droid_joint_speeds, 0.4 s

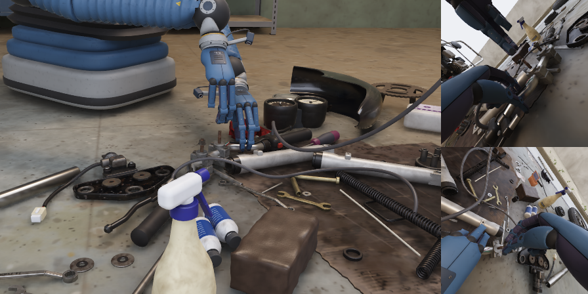R joints 36 18 -24 82 -8 -76 70, 757 -287 126, -8 7 -99, 70 -71 -11, 10, tips 15 29 144, 23 54 142, 7 53 143, -9 33 63. L joints 49 -3 -55 44 -5 -1 27, 777 -217 34, 32 -30 -90, -66 60 -44, 34, tips 14 -17 145, 23 -67 143, 6 -66 142, -9 -31 70. Torso joints 74. Camera 1291 -1135 442, -50 79 -37, 84 54 3

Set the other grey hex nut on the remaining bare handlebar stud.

[0.00, 0.00, 0.00, -0.01, 0.00, 0.01, 0.00, 1.00, 0.000, 0.000, 0.000, 0.000, 0.000, 0.000, 0.000, 0.000, 0.000, 0.000, 0.000, 0.000, 0.00, 0.00, 0.00, 0.00, 0.00, 0.00, 0.00, 0.70, 0.000, 0.000, 0.000, 0.000, 0.000, 0.000, 0.000, 0.000, 0.000, 0.000, 0.000, 0.000, 0.000]
